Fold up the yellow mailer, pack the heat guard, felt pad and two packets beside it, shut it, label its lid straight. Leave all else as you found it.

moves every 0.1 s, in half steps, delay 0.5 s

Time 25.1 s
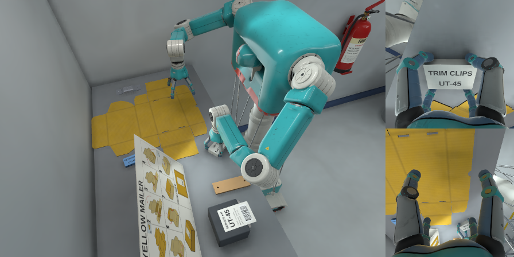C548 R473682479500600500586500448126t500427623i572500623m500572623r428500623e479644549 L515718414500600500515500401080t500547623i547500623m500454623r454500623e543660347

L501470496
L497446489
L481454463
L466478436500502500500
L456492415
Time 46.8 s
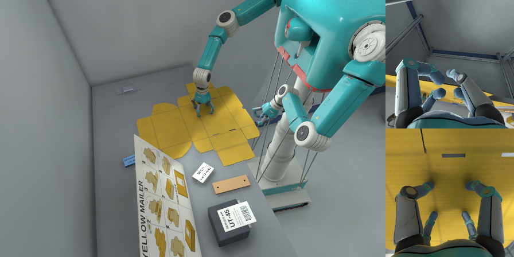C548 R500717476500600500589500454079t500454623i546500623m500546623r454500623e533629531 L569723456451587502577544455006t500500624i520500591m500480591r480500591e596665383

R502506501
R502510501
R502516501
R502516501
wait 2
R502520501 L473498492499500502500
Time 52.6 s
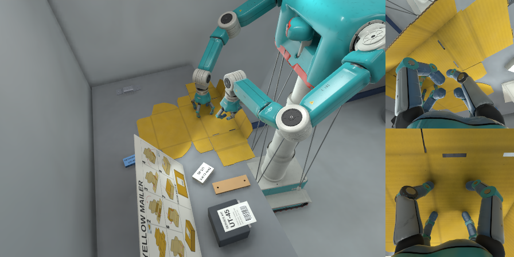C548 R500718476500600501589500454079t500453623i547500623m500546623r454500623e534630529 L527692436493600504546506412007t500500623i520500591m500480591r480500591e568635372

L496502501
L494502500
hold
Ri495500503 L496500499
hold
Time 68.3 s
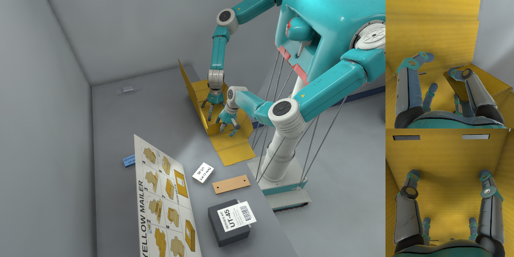C548 R516718476500600501589501455126t500427623i573500623m500573623r427500623e532630536 L521713435473596492456480412037t500504621i546500623m500454623r489500625e565635379

L499512496
Rt500510503
hold
hold
Ri471500505e514530510 L497510497
Re526550518 L497514497
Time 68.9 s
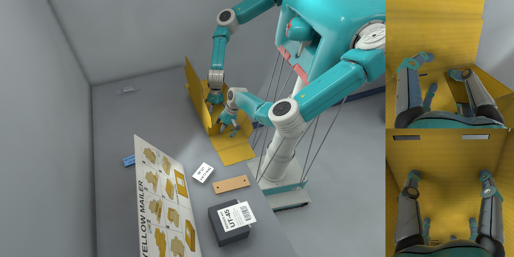C548 R516718476499600501589501455126t500427624i573500623m500573623r427500623e532630536 L522715436473596492456480412037t500504621i546500623m500454623r489500625e565636380

Re536564521 L497518497i501500500
Rt500509503e540568520 L497520495
R501530504i472500506e545570517 L499522496
Re549568512
Re550564506
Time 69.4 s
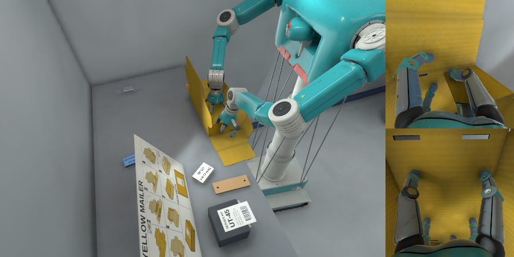C548 R516718476499600501589501455126t500427623i573500623m500573623r427500623e533631536 L522715436473596492456480412036t500504621i546500623m500454623r489500625e565636380

Re551560502 L499522496
R500532506e555558497
Rr505500501e556556493
Rt500508502e557552489
Re558548485 L497524495
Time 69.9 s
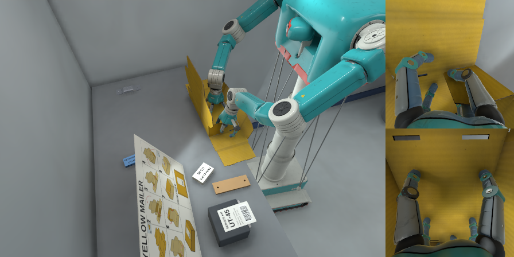C548 R516718476499600501589501455126t500427623i572500623m500572623r427500623e541644539 L522715436474596492456481412036t500503621i546500622m500454622r489500624e565636380

Ri472500507e557542481
R502534507
Rt500508503r503500502e527518499
hold
hold
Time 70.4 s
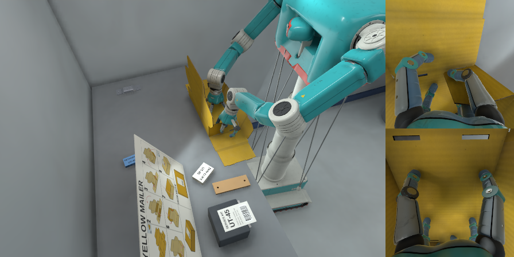C548 R516718475499600501589501455126t500427623i572500623m500572623r428500623e552656536 L522715436474596492456481412036t500503621i546500622m500454622r489500624e565636380

Ri473500506m500491504
R500530515t500508502i482500503m500491502r506500501
R490516549t500513500i485500500m500487500r512500500
R476500591492502498500t500512500i488500500m500489500
R467498615492510498500t500509499i490500499m500491499r510500499
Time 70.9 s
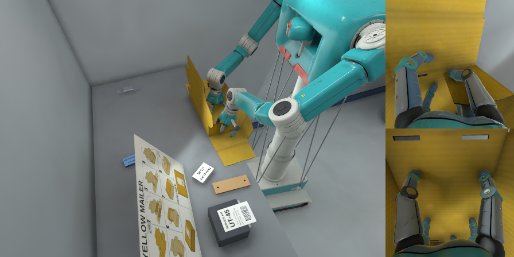C548 R516718475499600501589501455126t500428623i572500624m500572623r428500623e559660532 L522715436474596493456481412036t500503621i546500621m500454622r489500624e565636380

R465498615494516498500t500506499i490500499m500491499r510500499 L499522496
R467500609496520499500t500505500i490500500m500490500r511500500
R466502611498524499500t500505500i496500500m500490500r511500500e516502567
R468502613498526499500t500506500i495500500m500496500r505500500e518502561
R474504613497524497500t500508500m500496500r504500500
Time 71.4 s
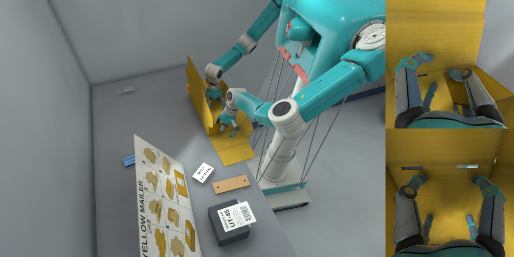C548 R513717487500600500588500453107t500440624i559500624m500560624r439500624e559661540 L522715436474596493455482412035t500503621i546500621m500454622r489500624e565636380

R480504613495524496500t500504500i488500499m500489499r512500499
R492506610494524498500t500520498i467500492m500466492r534500492
R522516590494520498500t500534490i453500479m500451478r548500478
R555528561497514497500t500532489i466500484m500464483r535500484
R579536537499512496500t500483503i529500507m500528507r472500507
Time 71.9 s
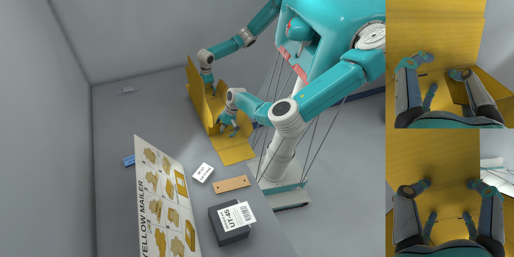C548 R505717517501600497576498435087t500448623i548500623m500549624r452500623e562662559 L522715436474596493455481412035t500503621i546500621m500455622r489500624e565636380

R577534520499508496500t500465509i537500513r463500513
R494500498500500500500t500455510i535500510r465500510
Rt500477502r474500504
Rt500499500r475500504
Rt500509500r477500502
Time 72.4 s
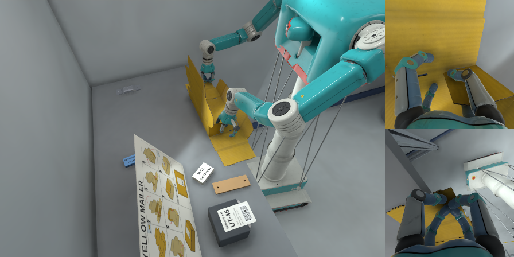C548 R511720539501600493564494423008t500486612i507500610m500508610r493500610e572662575 L522715436474596493455481412035t500503621i546500621m500455622r489500624e565636380

Rr475500502
R499510498r475500501
R499504496r476500501
R504498499t500501500r480500500
R520496502504500493500 L500522494
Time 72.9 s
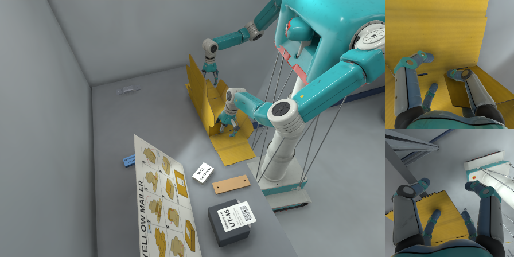C548 R512719540499600492563495423085t500447623i546500624m500546624r464500621e576663578 L522715436475597493456482412033t500502620i547500621m500455622r487500625e565636380

R539496503507502491500r504500501
R540500484506502493500r514500501
R524500459r515500501
R515502442r515500500e498516464
R509502438r512500500
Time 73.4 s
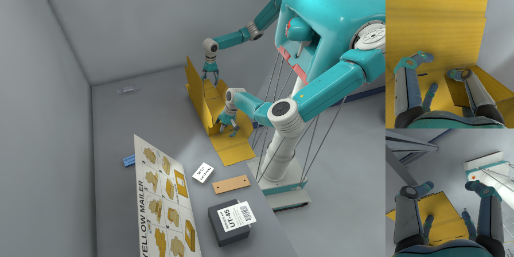C548 R513718541500600493563494422079t500453623i546500624m500546624r438500623e576663579 L522715436476597493456482412033t500502620i547500621m500455622r487500625e565636380

R487496451501496498500r509500500
R454488470501492498500
R435482473498488499500r500500501
R440478464498486499500r497500501
R452476451500484500500m500501499r496500500
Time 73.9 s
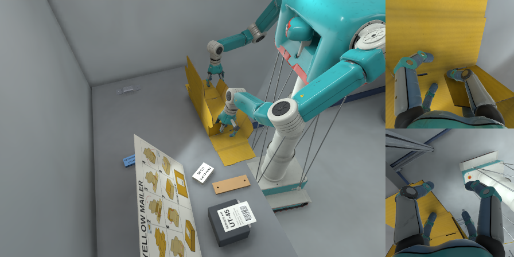C548 R520718533502600495562495421079t500454623i546500624m500546624r452500623e579665576 L522715436475597493456482412033t500502620i547500621m500455622r487500625e565636380

R464478438500484500500
R479486429501486498500
R494492426501492496500
R513500427502496492500
R532508432503500488500m500503500e499508446
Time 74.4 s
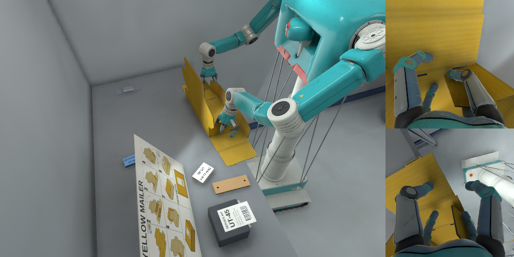C548 R509714523503600495569494427079t500454623i546500624m500546624r456500624e567663568 L521715436475597493456482412032t500501620i548500621m500456622r487500625e565636380

R546516447503500488500
R554520457503500490500m500503500
R541516474
R517506490
R502500499
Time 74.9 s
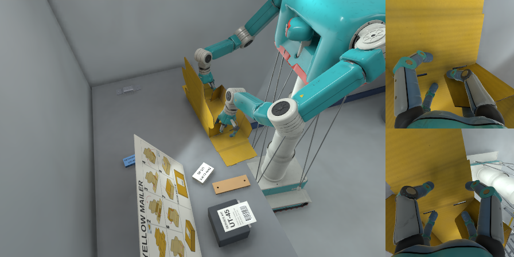C548 R507712505508600497575492434078t500454623i546500624m500545623r454500623e558660555 L521715436475597493456482412032t500501620i548500621m500456622r487500625e565636380

hold
Ri500500499m500502501
R498498499
R477484516499500504500
R445466540499502512500
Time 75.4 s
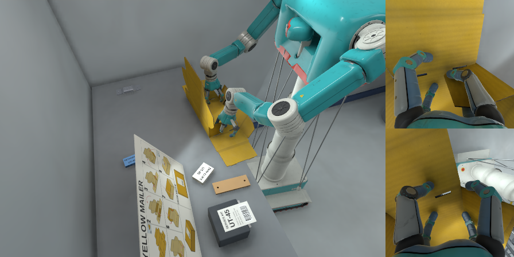C548 R516716498513599498574489434079t500454623i546500624m500546623r454500623e561663549 L521715436475597492456482412032t500501620i548500621m500456622r487500625e565636381

R439468570498504516500
R457482592496504513500m500499500
R464496592495486509500
R451504576496464507500m500498500
R436510563497446503500
R430510555498438501500
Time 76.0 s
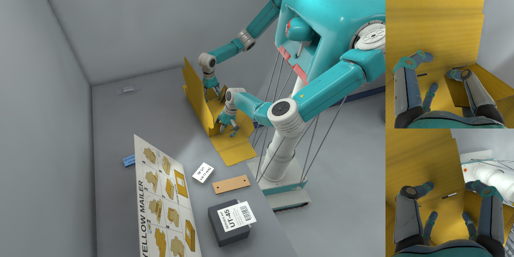C548 R511712502509600498574492433081t500454623i546500623m500548624r454500623e559661551 L521715436475597493456482412032t500501620i548500621m500456622r487500625e565636381

R429506536498452501500
R428504511498472499500
R429504488
R432504476501500498500
R455502467502504499500
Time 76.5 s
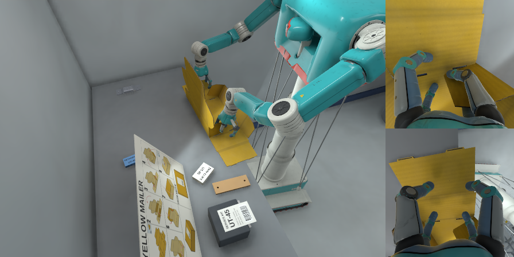C548 R497712523503600495587495452080t500454623i546500623m500547624r454500623e556656566 L521715436475597493456482412032t500501620i548500621m500456622r487500625e565636380

R491500458
R517500455
R524500453
R531498471500498500500
R545496504499496502500
